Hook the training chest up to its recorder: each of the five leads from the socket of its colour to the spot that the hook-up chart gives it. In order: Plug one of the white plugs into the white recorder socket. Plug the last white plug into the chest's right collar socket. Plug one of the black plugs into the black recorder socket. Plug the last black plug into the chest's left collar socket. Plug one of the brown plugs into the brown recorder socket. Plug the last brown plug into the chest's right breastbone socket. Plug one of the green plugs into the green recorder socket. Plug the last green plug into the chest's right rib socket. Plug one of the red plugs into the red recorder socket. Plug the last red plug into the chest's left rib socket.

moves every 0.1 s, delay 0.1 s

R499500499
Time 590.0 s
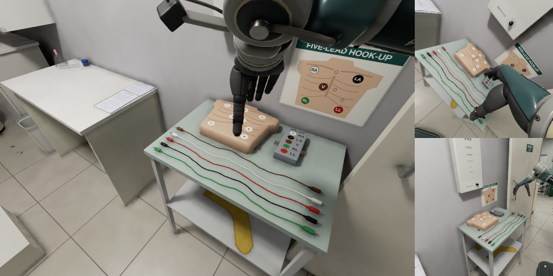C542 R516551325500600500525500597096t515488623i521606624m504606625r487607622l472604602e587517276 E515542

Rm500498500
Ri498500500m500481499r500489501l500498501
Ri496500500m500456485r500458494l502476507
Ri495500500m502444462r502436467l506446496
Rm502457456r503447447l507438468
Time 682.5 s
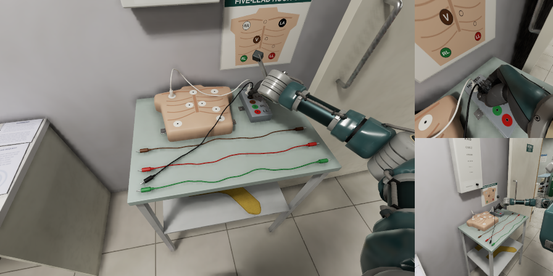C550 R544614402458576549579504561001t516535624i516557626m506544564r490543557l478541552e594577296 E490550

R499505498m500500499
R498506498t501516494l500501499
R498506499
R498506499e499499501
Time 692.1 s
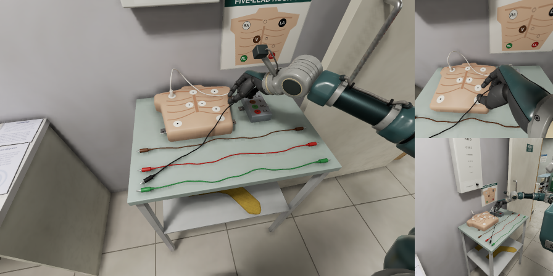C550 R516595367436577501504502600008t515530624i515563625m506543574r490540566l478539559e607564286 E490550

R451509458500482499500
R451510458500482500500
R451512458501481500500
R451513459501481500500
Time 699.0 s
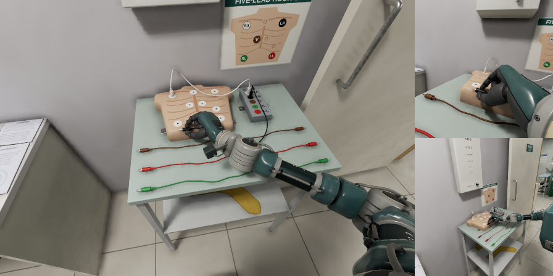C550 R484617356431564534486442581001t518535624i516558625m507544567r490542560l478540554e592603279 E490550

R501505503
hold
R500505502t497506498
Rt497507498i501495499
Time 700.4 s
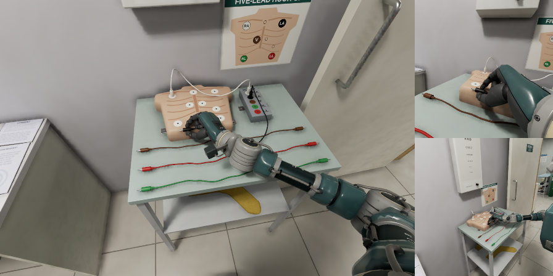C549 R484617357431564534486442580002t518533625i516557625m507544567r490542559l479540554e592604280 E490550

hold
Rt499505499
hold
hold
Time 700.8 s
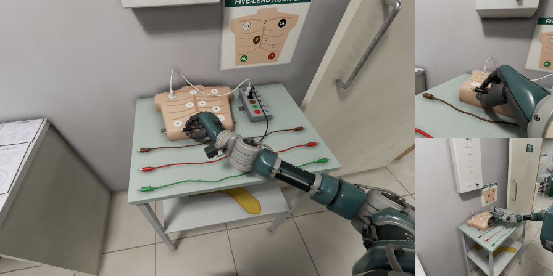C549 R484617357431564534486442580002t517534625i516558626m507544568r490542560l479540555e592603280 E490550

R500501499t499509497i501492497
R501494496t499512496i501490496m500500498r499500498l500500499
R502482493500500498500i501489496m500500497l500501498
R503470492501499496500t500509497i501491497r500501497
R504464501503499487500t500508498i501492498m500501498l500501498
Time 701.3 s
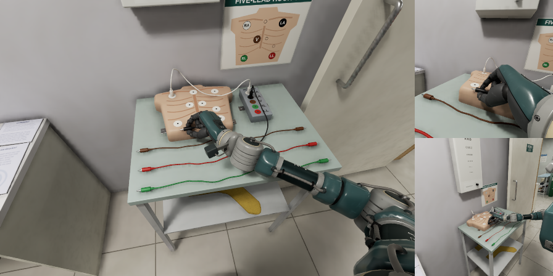C550 R485613355432565534485442580001t516535624i516558625m507544566r490542559l478541553e595598281 E490550

R506464514506498478500t500507498i501493498
R507469525507498473500t500508498i501491498
R507477529507498471500t501509498i502490497m500500499r499500499
R506482531507497471500t500508498i501491497
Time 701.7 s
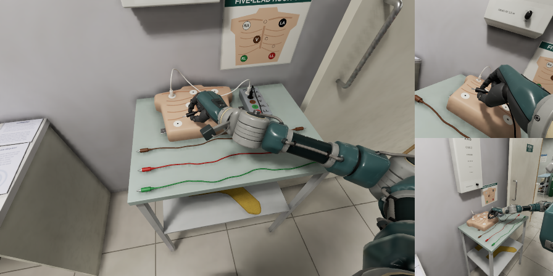C550 R489601361451578538469443576002t516534624i516558626m507545564r490543557l478542552e596583291 E490550

R505485531508497471500t500507498i501493497e485463526
R506487532508498471500t500509497i501492497
R507489532508498471500t501510497i502491497
R508493533508498471500t500509497i501492497r500501499
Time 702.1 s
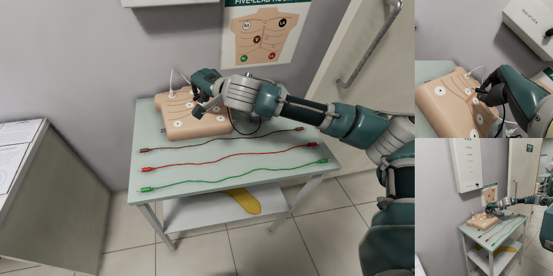C550 R493595375485588546444454569002t516534625i516557625m507545564r489542557l478542552e590567303 E490550

R508496533508497471500t501509497i502491497l500500499
R508499533508497471500t501510497i502490497m500500499
R509503533508498472500t501511497e476485515
R511510532508498472500i501489496e476490513
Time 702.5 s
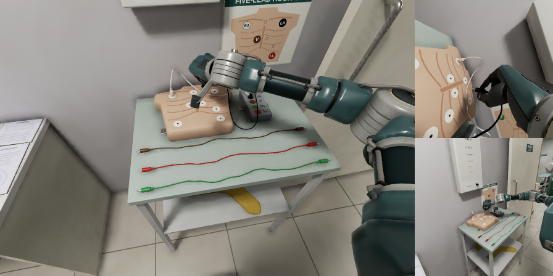C550 R498593390519581555426475563002t516534624i517558625m507545563r490543556l478542551e581559310 E490550

R511516531507498473500e477495511
R511523525505498480500
R509527519504499489500
R507522512t501509497i502491497
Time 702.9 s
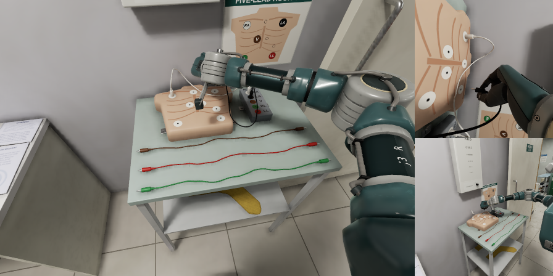C550 R505599403544564562420498559002t516534625i516557625m507545563r490543556l478542551e572556315 E490550

R504516506501500499500t500506498i501495498m500500501
R502507502t500505499m500500502r500499502l501500502
R500504499i500495499m500499503r500499503l501499502
Rm500499503l501499503
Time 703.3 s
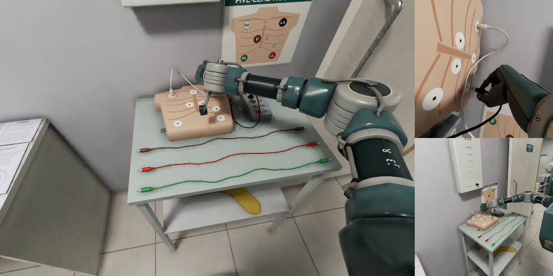C550 R507606407547561564419500559002t516534624i516558625m507545563r490543556l478542551e570560315 E490550

R499499499r500499502
hold
hold
hold
R500501500499500501500t501509497i502491497
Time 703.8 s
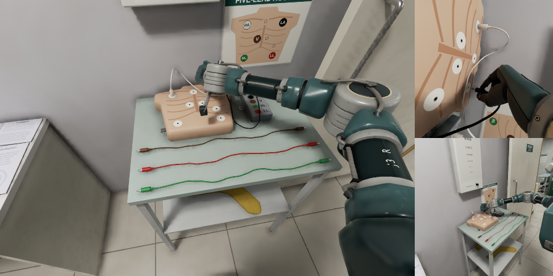C550 R507606407547561564419500559002t516534625i516558626m507544566r490541559l478541554e570560315 E490550

R500503500499500502500m500501499r500501498l500501499
R499505500499500502500t501511497i502489496m500501498l500501498
R499504499r500501497
R499504499m500500498l500500498
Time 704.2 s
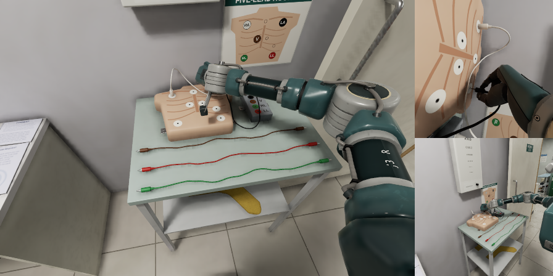C550 R507608407545563563419499559002t517534625i516557626m507545565r490542558l478541553e570561315 E490550

R499504499i501490497
hold
R499501498
hold
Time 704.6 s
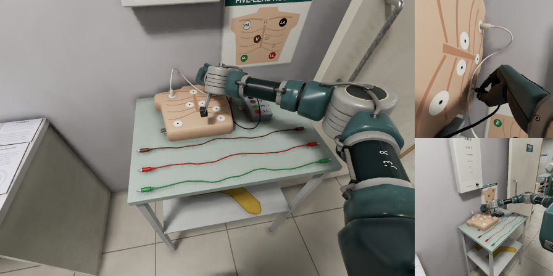C550 R507609408545563563419499559002t516535625i516558626m507545564r490543556l478541551e570562315 E490550

hold
hold
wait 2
R500502499t501514495i502485494
R500504498t501517494i503483493
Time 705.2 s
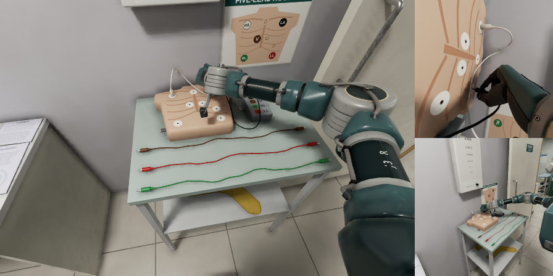C550 R507610407545563563419499559001t516535625i516558626m507545564r490543556l478541551e570562315 E490550

R501507498500502500500t502519493i504481492
R501509498500504500500t503522492i504478491m499501499
R500510498500508499500t503525490i504474488
R500510498499511499500t505528488i503471485l501501500
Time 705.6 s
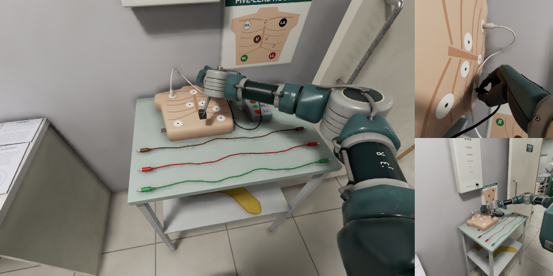C550 R507611407547563562422498562000t515536624i518558626m506545563r490543556l478541551e569563315 E490550

R500511499499514500500t506530486i505468482e482503505
R500511500499515500500t508533484i507465480r500501499e478504506
R500511500499516499500
R501512500498516499500i507466482
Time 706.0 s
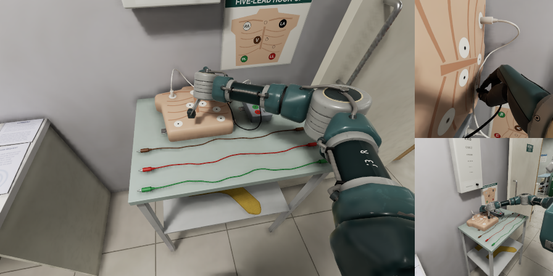C549 R507613408558563552435498576000t513537624i516557625m506545563r490543556l478542551e562565318 E490550

R500509499499514499500
R501508498499512500500
R501508498499508500500
Rt511533483
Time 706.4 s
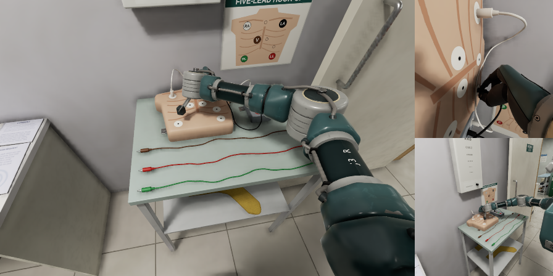C550 R507614408566563540450498586000t512537624i516558626m506545563r490543556l478542551e554567319 E490550

R502508497498502499500
hold
hold
hold
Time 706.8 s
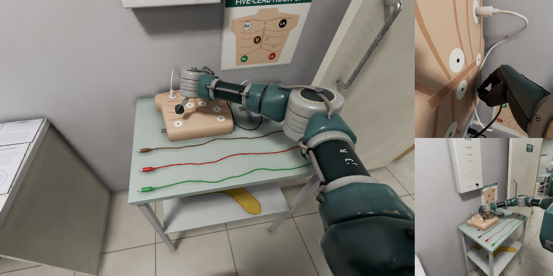C550 R507614408567563539451498587000t513537624i516558626m506545563r490543556l478542551e552567320 E490550

Rt511532484
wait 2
R500502498
R500497499
R499496499t512531484
R499497498500500500500t508525489i505473487
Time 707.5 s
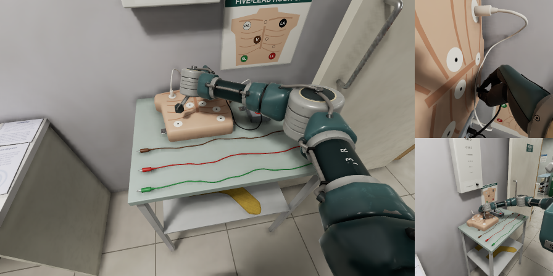C550 R507613407568563538452499588000t515537624i516558626m506545563r490543556l478542551e552566319 E490550

R499498498t502509497i501490497
R499500498t498500500i499501500
Rt498499500i499502500
Rt500499500i500502500
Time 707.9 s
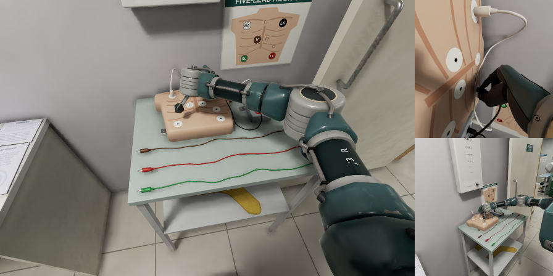C550 R507613407567563538451499587002t514535624i515560626m506545563r490543556l478542551e552566319 E490550

Rt500498499i500502499
Rt501495499i500504499m500500502r500499501l500499501
Rt500496500m500498506r500500503l500500503
Rt501497501i500502500m500499504r500499505l500499504
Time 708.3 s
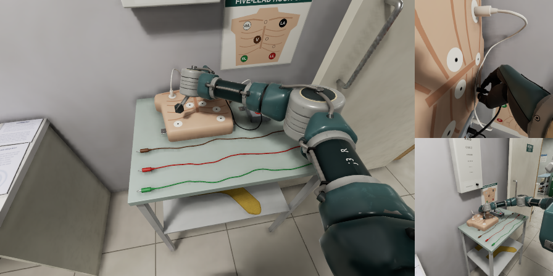C550 R507613407567563538452499588007t514532623i516563625m506545564r490543556l478542551e552566319 E490550

R499498499m500499507r500497505l501498506
R497493498i500499500m500501504r500498506
R494487496m500501504r500500503l500499502
R490477492m500500502r500500502l500500502
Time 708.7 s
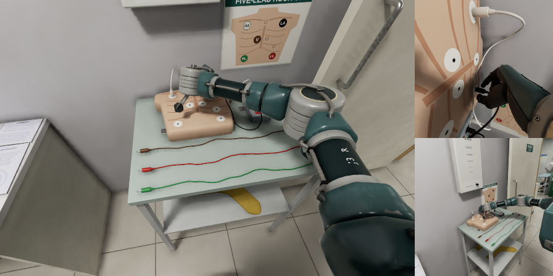C550 R507612407567563538452499588009t515530625i516564626m506544571r490540563l479540557e552566319 E490550

R490468488m500500502r500500502e500485502
R503461481500502500500e513479500
R520461474500504500500m500500502
R538474472499506501500l501499501
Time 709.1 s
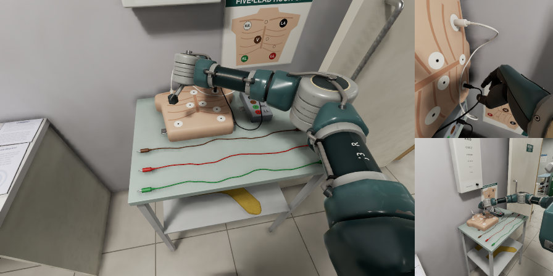C550 R506598401568563537453499588009t515530625i516564625m506544573r490541565l478540559e554559320 E490550

R549488473499507501500
R555499475499507500500
R556503476499507500500e546499480
R556504476499507500500e545499477
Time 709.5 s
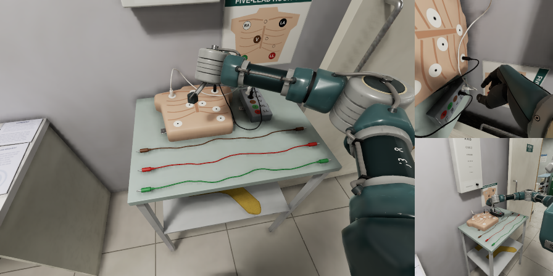C550 R526593390570565530461499592009t515530625i516564625m506544574r490541566l479539560e572557315 E490550

R555504476500507501500e542500475
R555506476499507501500e541501472
R555508476499507500500
R554513477499507500500
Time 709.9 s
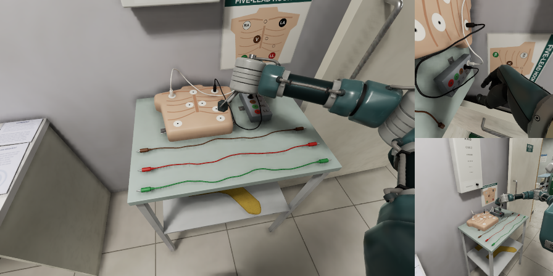C550 R550596380572566523470499595009t515530625i516564625m506544574r490541566l479539560e590556304 E490550

R552519478499507501500
R548526479499507501500
R543532480500506500500
R535532484500504500500
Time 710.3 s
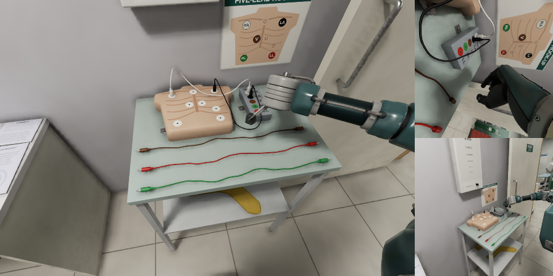C550 R571605371573567515479500598009t515530625i516564625m506544574r490541566l479539560e604558290 E490550

R526527488500502500500e511503483
R516519492500501500500e507501489
R509513495e504500494
R504507497
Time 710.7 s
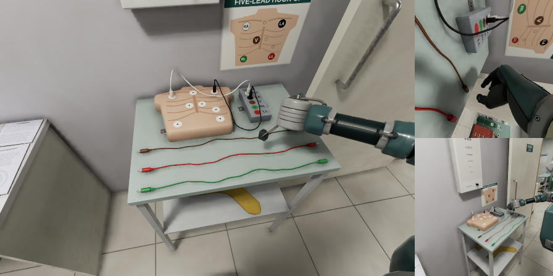C550 R581616366573567513482500598009t515530625i516564625m506544574r490541566l479539560e609561283 E490550

R501502498
hold
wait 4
R499505500
R499510500500501500500
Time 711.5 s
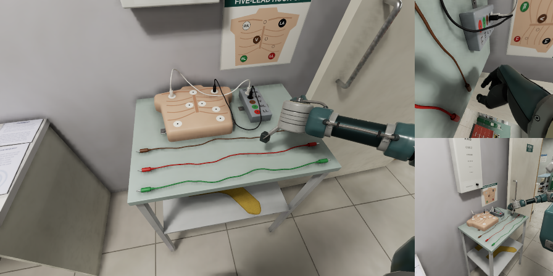C550 R582617366573567513482500598009t515530625i516564625m506544574r490541566l479539560e610561282 E490550

R499514499
R499514499
R500514499500500500500
R499513499
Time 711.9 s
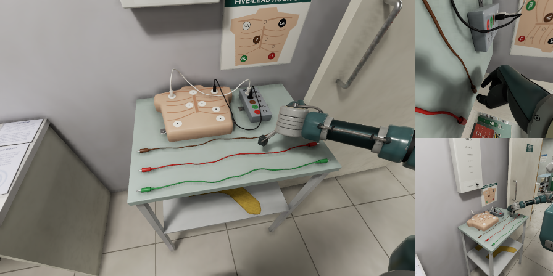C550 R582623366573567512483500599009t515530625i516564625m506544574r490541566l479539560e609562283 E490550

R499511499
R499507499t500503500i500497500
R499504499t500506500i500495500
R499503498
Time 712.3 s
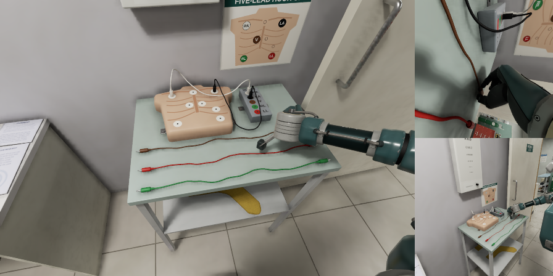C550 R582627366573567513483500599009t515530625i515564625m506544574r490541566l479539560e608564284 E490550

R500503498t501506500i501494500
Rt501506500i501493500
Ri501492499
Rt501504499i501494498
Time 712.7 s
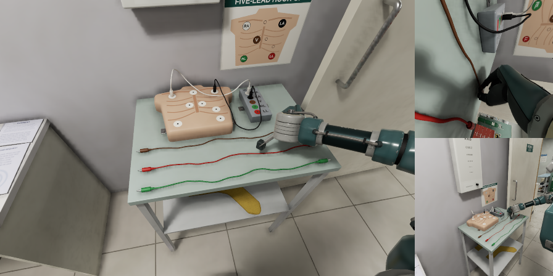C550 R582627367573567513483499599002t514536625i515561627m506544574r490541566l479539560e608564284 E490550

Rt501508497i502490496m500499498r500500499l500501498
Rt502512495i503485494m500500497r500500497l500500497
Rl501500497
Rm500500497r500500497l501500497
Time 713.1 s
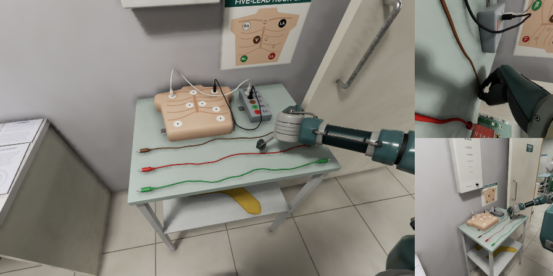C550 R582627367573567513483499599000t515538624i515561626m506544572r490541564l479539558e608564284 E490550

Rm500500497r500500497
R499499497m500500497l500500498
R498495499m500500497r500500497l500500498
R496486501
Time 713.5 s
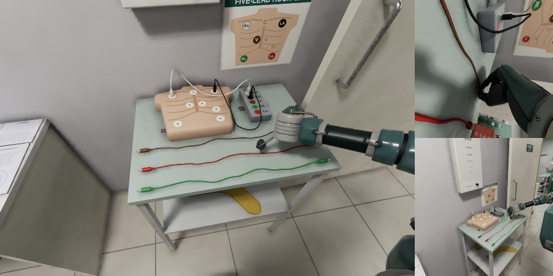C550 R582627367573567513483499599000t515537624i516560626m506544569r490540561l479539555e608564284 E490550

R493477504500501502500t500509497i501490497m500500497r500501497l500501498
R490473507503504508500t500506498i500493498m500500497
R488473509506508515500m500500498r499501499l500501499
R487476510508512520500m500500501l500501500e500492502
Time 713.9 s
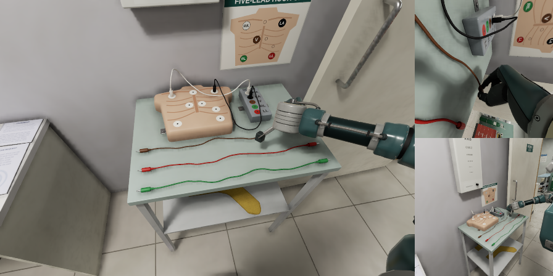C550 R579620369570570512485498599000t515537624i516560626m506544566r490541558l479540553e608562285 E490550

R487480510509514524500m500500501r500501501l500500501
R486483510509514525500
R485485510510514526500
R484487511510514526500
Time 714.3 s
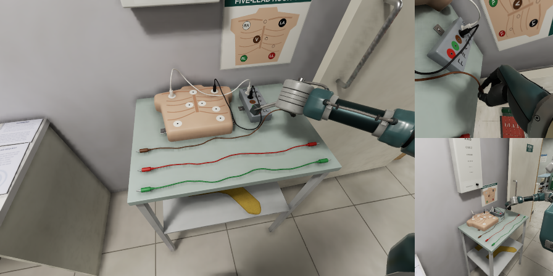C550 R573612373546588511507484598001t515536624i516560626m507544566r490542559l478540553e608560285 E490550

R484489511510514525500
R483490511510514525500
R483491511510514526500
R483492510510514526500
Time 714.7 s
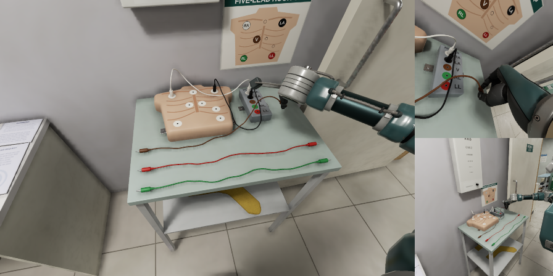C550 R565608379514597519534478591001t515536624i516560626m507544566r490542559l478540554e607561286 E490550

R483493510510515526500
R482495511510514526500e497504503
R482496511510514525500
R482498511510514525500
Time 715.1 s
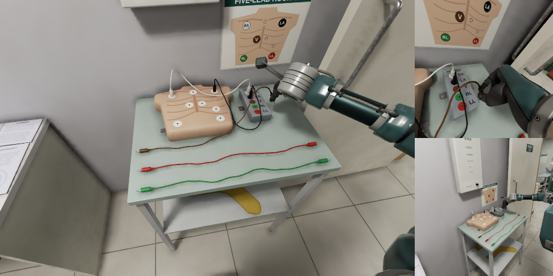C550 R556605385479591535563485576001t515536624i516560626m507544566r490542559l478540554e606564287 E490550

R482502512509514525500
R481508514507511520500
R481513515505507513500
R485515511503503506500
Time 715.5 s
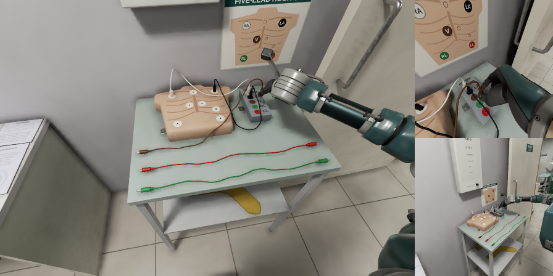C550 R549606391461578550577498564001t515536624i516560626m507544566r490542559l478540554e603568289 E490550

R492512506
R497507502
R498503500
hold
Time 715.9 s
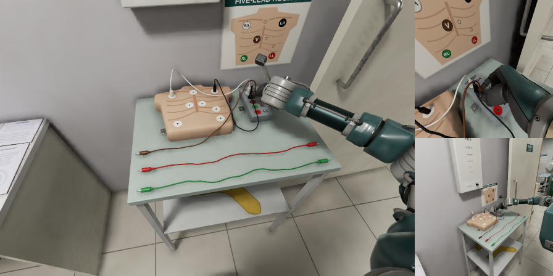C550 R545611394459574553579500562001t515536624i516560626m507544566r490542559l478540554e600572292 E490550

hold
hold
hold
hold
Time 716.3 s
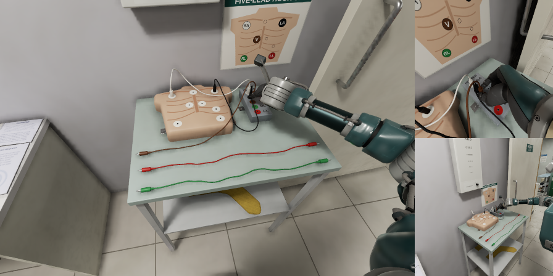C550 R544611394459574553579500562001t515536624i516560626m507544566r490542559l478540554e600572292 E490550

hold
hold
R501500500498501500500
R502502500497501500500
